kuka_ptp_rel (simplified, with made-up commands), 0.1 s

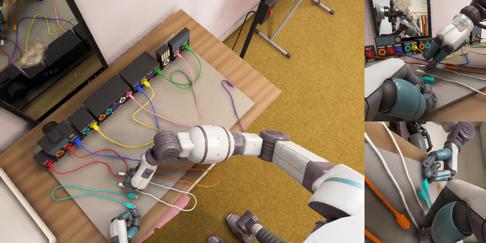R joints 49 18 -44 109 58 -64 -81, 610 148 34, 56 34 -75, -49 87 3, 0, tips 22 50 154, 25 65 155, 9 54 90. L joints 2 14 19 126 64 -64 -14, 484 238 -6, 14 -55 -82, -94 18 -29, 0, tips 46 -81 125, 29 -56 79, 7 -50 80. Torso joints 481. Base. Camera 374 84 1095, 22 -22 -95, -70 -71 0

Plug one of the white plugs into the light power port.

R: PTP_REL {A1 1.29, A2 -0.46, A3 -0.16, A4 -0.85, A5 0.94, A6 -2.19, A7 1.42}
R: SET_middle({middle_x 0.0, middle_y -0.2, middle_z -1.5})
